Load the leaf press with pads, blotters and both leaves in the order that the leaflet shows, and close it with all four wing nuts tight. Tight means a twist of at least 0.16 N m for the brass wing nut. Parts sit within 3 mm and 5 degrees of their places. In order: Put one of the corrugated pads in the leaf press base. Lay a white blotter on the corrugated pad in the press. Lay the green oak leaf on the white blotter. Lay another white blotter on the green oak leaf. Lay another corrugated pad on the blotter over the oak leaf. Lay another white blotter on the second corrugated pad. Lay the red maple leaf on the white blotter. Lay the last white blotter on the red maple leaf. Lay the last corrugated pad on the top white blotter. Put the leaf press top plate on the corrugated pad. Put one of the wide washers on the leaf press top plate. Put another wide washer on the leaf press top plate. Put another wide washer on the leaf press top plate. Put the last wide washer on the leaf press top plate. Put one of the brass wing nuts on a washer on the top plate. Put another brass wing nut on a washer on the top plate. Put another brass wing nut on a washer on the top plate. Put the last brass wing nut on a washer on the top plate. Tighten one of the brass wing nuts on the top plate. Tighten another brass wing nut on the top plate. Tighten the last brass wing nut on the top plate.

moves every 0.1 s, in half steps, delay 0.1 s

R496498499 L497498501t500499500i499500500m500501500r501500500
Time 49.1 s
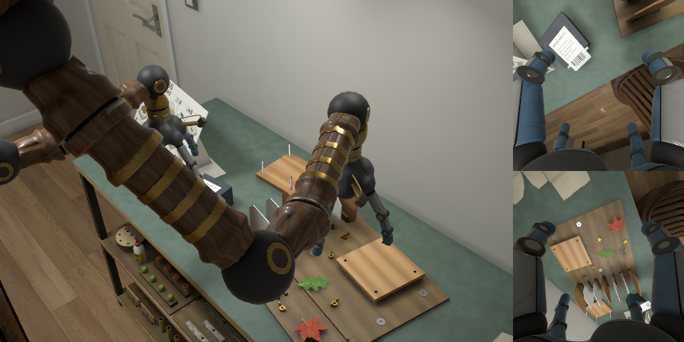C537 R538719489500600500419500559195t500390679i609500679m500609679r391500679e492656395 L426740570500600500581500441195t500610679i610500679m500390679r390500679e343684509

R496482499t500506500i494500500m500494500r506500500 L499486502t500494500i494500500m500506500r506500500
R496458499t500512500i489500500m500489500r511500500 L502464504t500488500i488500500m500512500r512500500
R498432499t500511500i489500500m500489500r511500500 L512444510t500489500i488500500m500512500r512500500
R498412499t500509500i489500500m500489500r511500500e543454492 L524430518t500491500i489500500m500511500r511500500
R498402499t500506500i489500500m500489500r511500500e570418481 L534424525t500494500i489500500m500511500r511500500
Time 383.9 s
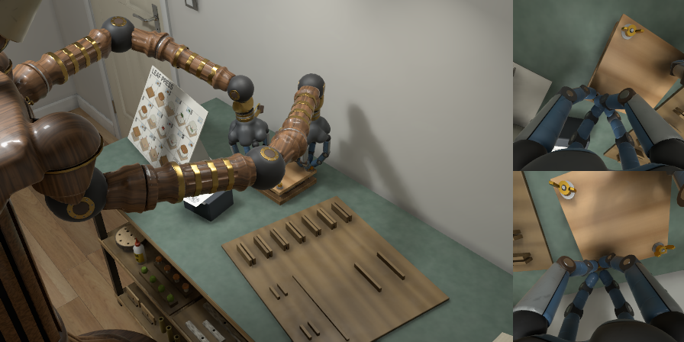C537 R529780628497600502533499594009t500485677i521495680m501514677r483504678e493710529 L484779628509600501593491537000t500504671i519498681m490493674r476499682e384675660

Ri495499498 Lt500508504i492504496m538451511
Rt500503499i494499497 Li489505495m538450510
Ri493499496 Li486506494m538449509
Rt500503499i492499496 Li484507493m538447509
Rt500503499i491498496 Li483508492m538445509
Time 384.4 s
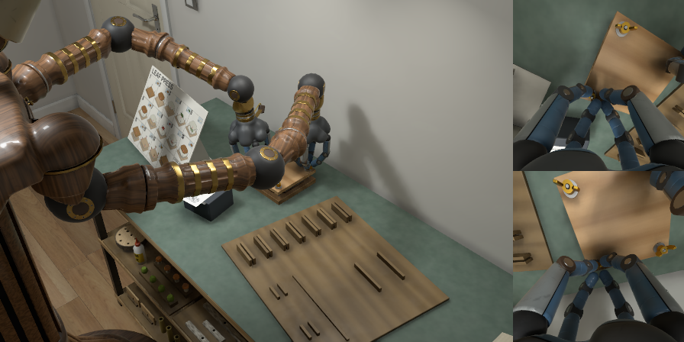C537 R529780628497600502533499594010t500484677i522495680m501514677r483504678e492710529 L485779628510600502593490535005t500516679i525496682m497491676r482500680e385675660

L482516509503518503500i481509491m538445509
Rt500503499i490499495 L482516509505548504500i480509490m538444509
Ri489499495 L482516509507564505500i478510490m538444510e499516502
L485514507507562505500i476511488e500508500
Ri488499494 L487514508505546504500i473513487e500508500
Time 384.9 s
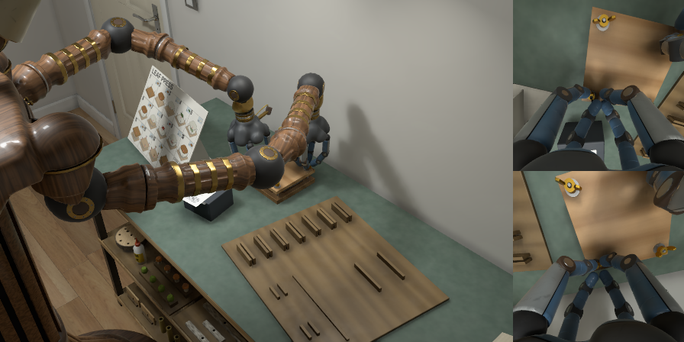C537 R528780628497600502533499594011t500484678i522495680m501514677r483504678e492710529 L484779628509600502600491503005t500516679i527490682m496492675r482501679e384676660

Rt500504499i487499494 L487514506501524503500i471517486
Ri486499493 Li469520485
Ri485499493 Li467522483
Ri484499492 Li466523482
Rt500504498 Li464525480
Ri483500491 L489514507i463526479
Ri482500491 Li462527477
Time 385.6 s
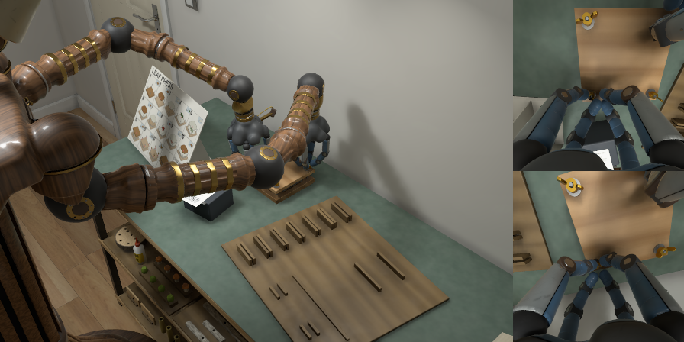C537 R528780628497600502533499594011t500484679i522494680m501514677r483504678e492710529 L484779628508600502599492489004t500516679i525487682m497493674r482501679e384676660

Rt500504498 Li461528476m538442511
Ri481500490 Li460529474
Ri481500490 Li460530473
R507504498501490498500i480500489 L492514504500492500500i460531472
R507504498501468498500 L492512504498470499500i460532471
R509504499503452497500i480500489m500501500 L492512504498456499500t500502500i462532471m538439511r499499499e503506499
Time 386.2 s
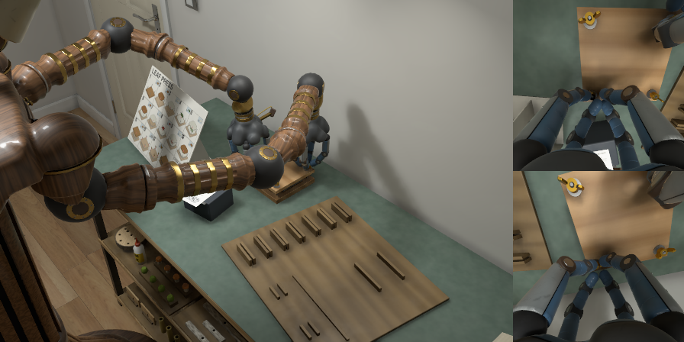C537 R528780628497600502530499595011t500484678i521494680m501514677r483504678e492710529 L483779629508600502599492493002t500516679i522488681m497494673r482501679e384676660

R509504499503448497500t500503498 L493512502496450499500i462532470e503504499
R507502498503460497500i487504493 L492512499496462499500i463530469m537439512
R504500499501480498500t500501499i499503500m500501501 L495510496498484499500i465527469m526446512
Rt500498501i505502502r499499500 Li475517476m479519498r504495499
R498498499t500497501i506503502m499502501r499498500 Lt500493497i494501496m471541493r506495497
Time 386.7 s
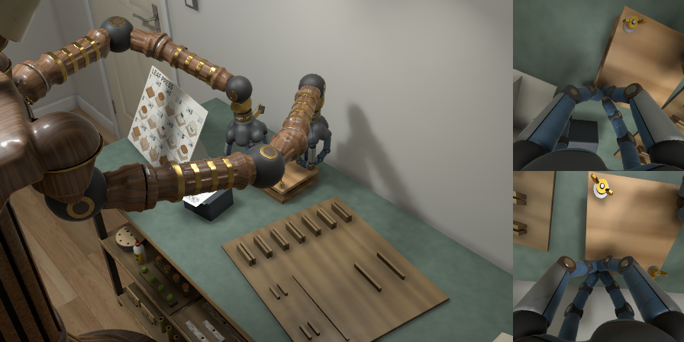C537 R529781628497600502494497600010t500485677i513494676m501515677r483504678e493709529 L482780630508600503596492528064t500523680i509509673m530439685r478504680e383675661

R499498497t500497502i504504502 L501502496t500490495i498494499m474544489r510495495
R499498497i502502501r500498500 Lt500487494i496492499m488531488r515496493
Li493495497r514498493
R496496499 L494498498i493500496
R496494499 L494498500t500495498i496502498m501503498r507497496
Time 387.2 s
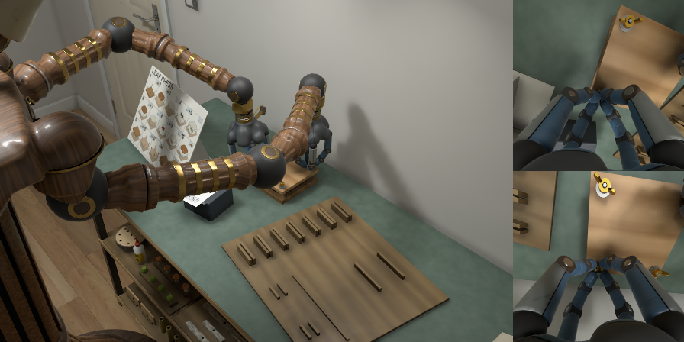C537 R530781628497600502494498600015t500482679i518498679m500517678r482501678e493709528 L483780629508600503596492527008t500516678i509501674m499488675r484502677e384676660

L496496501t500497498i497502498m501501499r504496497
R496492499 L496492501t500499499i499502499m501499500r502495499
R496486499i500501500 L496486501t501500499i501501500m501497501r500495500
R499474497 L496474499i502499501r501498500
R499464497 L494464498m501498501
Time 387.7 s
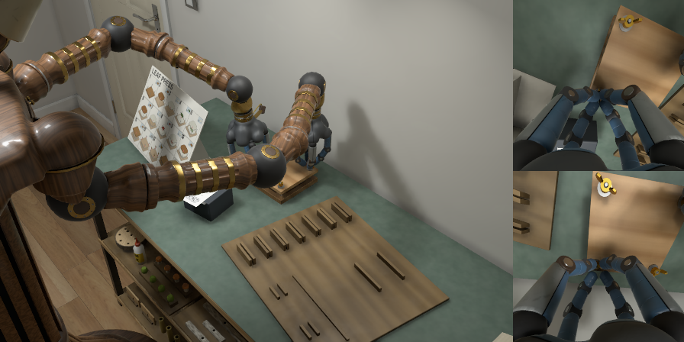C537 R530779628497600502494498600016t500482679i518498679m500517678r482501678e493709528 L483779629508600502596492527008t500515677i511502675m499487675r485501677e383675661

R496468499i500501500m500501500r500499500e499478508 L494466498t500502502i507498504m500495503r497501502
R496482499m500501501 Lm500496503
Lt500502502
hold
hold
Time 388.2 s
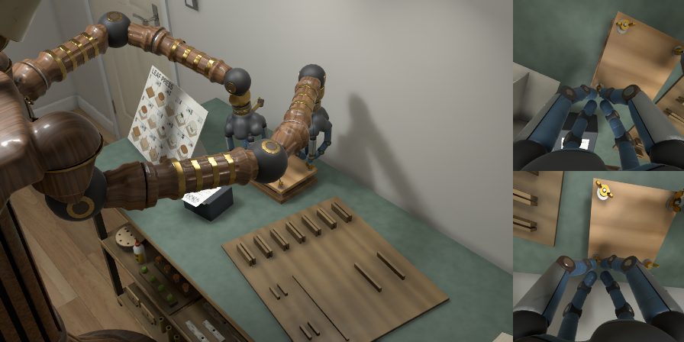C537 R530773628497600502494497600017t500482679i518500679m500518679r482500678e494705528 L482773629508600503596491527016t500518679i517500679m500482678r483500678e382672661

hold
R484496484503486499500i499500500 L479486488498482499500t500499500e495490502
R469494468503468497500 L458474481496464501500e482474509
R456490455504454495500 L449458482496450501500e472468513
R448486448504446495500 L455450495493440502500e472472513
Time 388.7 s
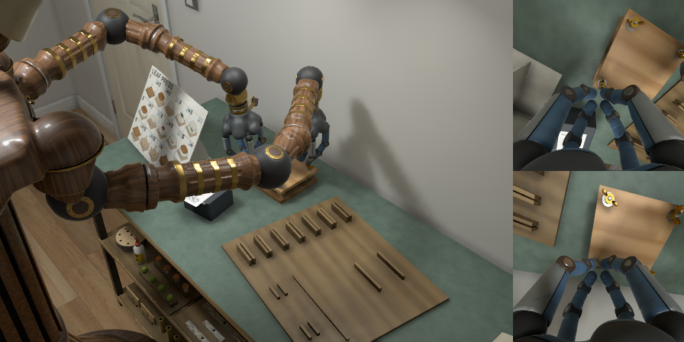C537 R527773625498600503483496598017t500482679i518500679m500518679r482500678e497707522 L478771627508600502591492540016t500518679i518500679m500482679r482500679e380668662

R445488445502442494500 L498464523492434504500e498490499
R443492444502440494500 L547486548492432504500e531516483
R445498447501438496500 L574504556492434504500e550532473
R448502448501442496500 L576512554495434502500e556536467
R457504459499452496500 L575516552495434502500e565542459
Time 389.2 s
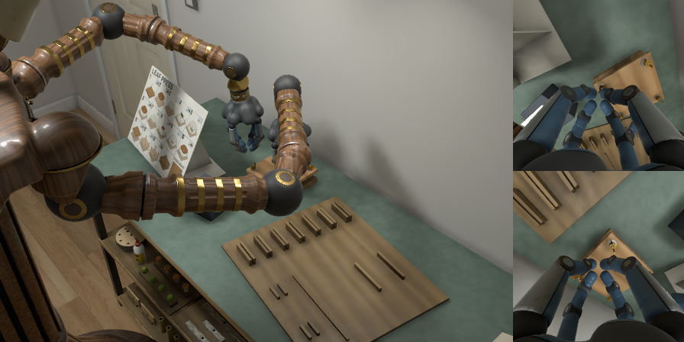C537 R513771610503600507434496575017t500482679i517500679m500518679r482500678e502710502 L482765634505600499552498585016t500517679i518500679m500482679r482500679e381666661

R468508470499466497500 L574518549497434503500e566542451
R482506485500482500500 L571520546497438501500e567548447
L568520543499442502500e566548439
L559518538500450500500e564544438
L546516527500460500500
